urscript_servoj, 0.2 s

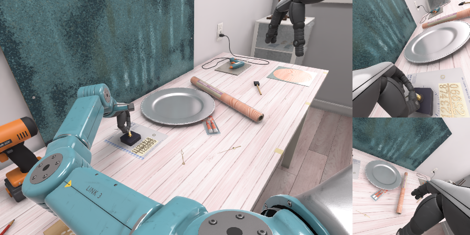R joints 140 22 -83 94 87 -96 71, 544 -58 1102, 0 0 -100, 100 0 0, 96, tips 15 -12 123, 21 106 124, 4 106 125. L joints 84 45 -58 60 76 -57 3, 720 354 796, 0 -16 -99, -99 15 -2, 0, tips 18 -37 105, 19 -53 108, 7 -44 66. Torso joints 147. Camera 57 296 1254, 83 -14 -54, -19 -98 -3
servoj([2.4406, 0.3819, -1.4428, 1.6340, 1.5154, -1.6772, 1.2449]) # right
rq_move(0) # right
set_thumb([0.015, -0.012, 0.123]) # right
set_index([0.021, 0.106, 0.124]) # right
set_middle([0.004, 0.106, 0.125]) # right
servoj([1.4691, 0.7863, -1.0120, 1.0529, 1.3348, -0.9929, 0.0438]) # left
rq_move(255) # left
set_thumb([0.018, -0.037, 0.105]) # left
set_index([0.019, -0.053, 0.108]) # left
set_middle([0.007, -0.044, 0.066]) # left
set_torso([0.147])

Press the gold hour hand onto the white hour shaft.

servoj([2.4415, 0.3816, -1.4424, 1.6337, 1.5157, -1.6777, 1.2447]) # right
servoj([1.4645, 0.7829, -1.0141, 1.0449, 1.3382, -0.9844, 0.0371]) # left
set_thumb([0.018, -0.039, 0.105]) # left
set_index([0.019, -0.051, 0.107]) # left
set_middle([0.007, -0.044, 0.067]) # left
